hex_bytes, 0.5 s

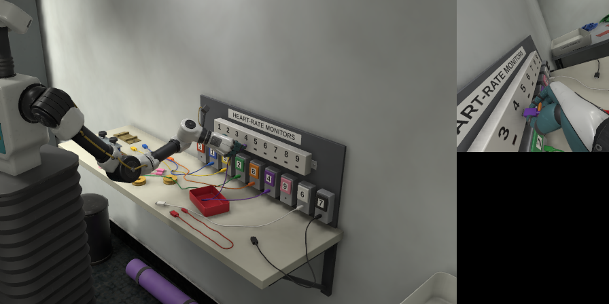R 57 768 1789, 70 45 55, 61 2 -79, 4, tips 12 34 123, 15 61 126, 7 45 63, -10 43 56, -22 42 51. Base. Camera 1829, 0 41 91, 100 -1 0

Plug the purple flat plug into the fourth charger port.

7D97F48277EE805817FFF800800800800800800800800800800800800800800800800800800
